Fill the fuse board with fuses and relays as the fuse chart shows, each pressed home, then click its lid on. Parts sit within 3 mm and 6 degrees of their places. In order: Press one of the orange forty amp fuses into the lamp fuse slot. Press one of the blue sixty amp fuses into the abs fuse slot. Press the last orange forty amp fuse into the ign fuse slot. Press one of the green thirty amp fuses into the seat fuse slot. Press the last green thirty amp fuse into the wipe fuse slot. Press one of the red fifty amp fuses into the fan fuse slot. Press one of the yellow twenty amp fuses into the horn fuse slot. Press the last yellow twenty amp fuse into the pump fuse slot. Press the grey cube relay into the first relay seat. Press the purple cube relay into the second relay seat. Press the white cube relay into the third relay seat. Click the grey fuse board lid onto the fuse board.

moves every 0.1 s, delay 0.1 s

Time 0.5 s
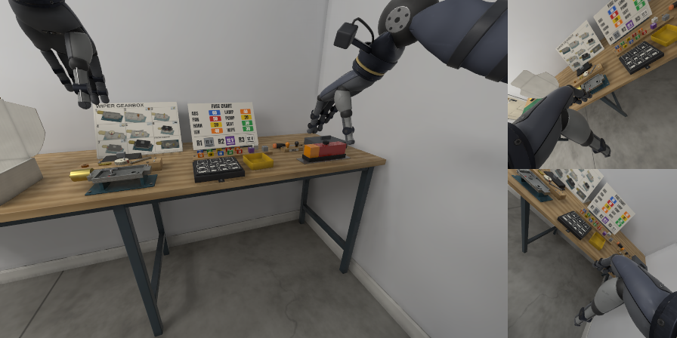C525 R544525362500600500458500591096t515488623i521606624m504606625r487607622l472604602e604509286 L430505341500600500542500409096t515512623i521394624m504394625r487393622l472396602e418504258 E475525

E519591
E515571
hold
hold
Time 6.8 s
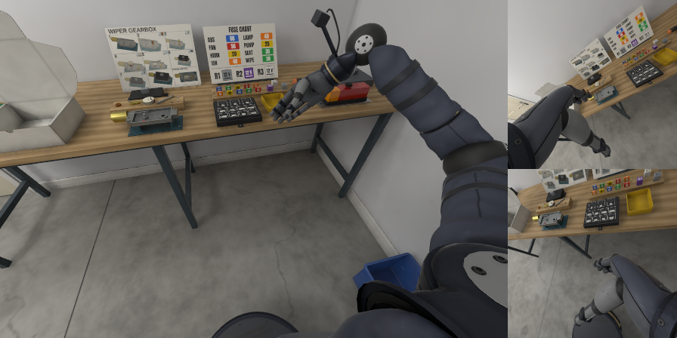C547 R512570361436559451483552584096t515488623i521606624m504606625r487607622l472604602e605567314 L440496350500600500535500406096t515512623i521394624m504394625r487393622l472396602e421495267 E480547

R421501468503490489500e447477535
R429501465506491487500e447470529
R438501464508492485500e446467524
R446502465510494485500e448462516
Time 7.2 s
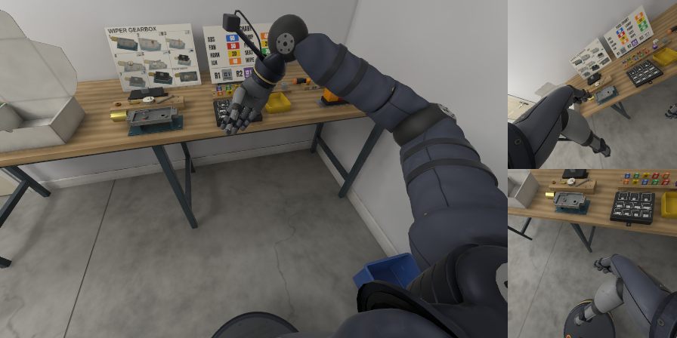C547 R480571347455571446481551584096t515488623i521606624m504606625r487607622l472604602e582557330 L440496350500600500535500406096t515512623i521394624m504394625r487393622l472396602e421495267 E480547

R454504467513495485500e450461510
R463505471515496486500e454461504
R471505476515498487500e458459498
R478506481516499488500e461460493
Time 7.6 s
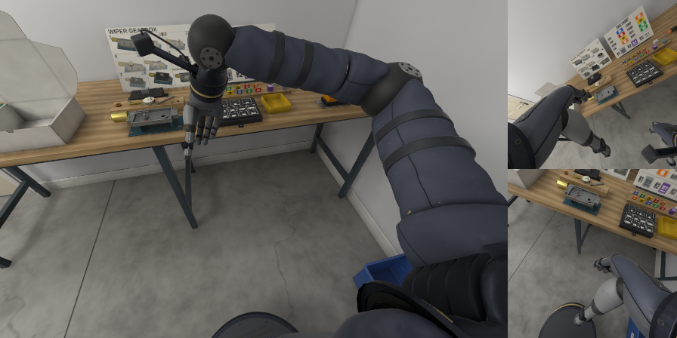C547 R463575334476588459484538591096t515488623i521606624m504606625r487607622l472604602e560541334 L440497350500600500535500406096t515512623i521394624m504394625r487393622l472396602e421495267 E480547

R483506486516499489500e465465491
R487505490515500490500e469469489
R491504493514501492500e473472488
R494502496513501493500e478476488
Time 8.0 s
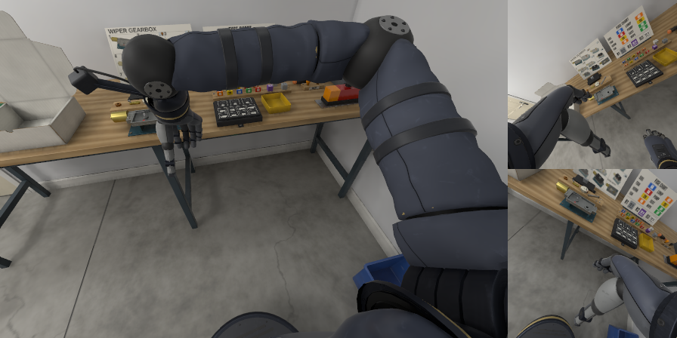C547 R456577330491598481489518598096t515488623i521606624m504606625r487607622l472604602e545526331 L440496350500600500535500406096t515512623i521394624m504394625r487393622l472396602e421495267 E480547

R496501498512500494500e481480488
R497501499510500496500e485485490
R499500500507500497500
R500500500504500498500e494492495
